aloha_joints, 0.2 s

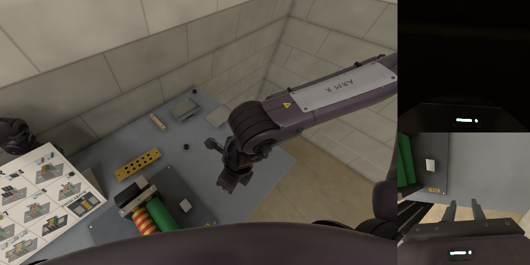R joints 109 37 -115 140 -70 0 141, 291 -125 1001, 0 0 -100, 74 -67 0, 36. L joints 77 56 -114 49 -58 16 121, 489 555 841, 0 0 -100, 54 -84 0, 39. Torso joints 810. Base. Camera 129 -7 1512, 58 -7 -81, -12 -99 0
[1.346, 0.984, -1.986, 0.848, -1.016, 0.282, 2.120, 0.35, 1.896, 0.654, -2.008, 2.436, -1.228, -0.006, 2.456, 0.33, 0.810, 0.000, 0.000, 0.000]

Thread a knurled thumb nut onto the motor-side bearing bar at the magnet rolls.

[1.329, 0.975, -1.983, 0.833, -1.004, 0.287, 2.119, 0.35, 1.896, 0.654, -2.008, 2.436, -1.228, -0.007, 2.457, 0.33, 0.810, 0.000, 0.000, 0.000]
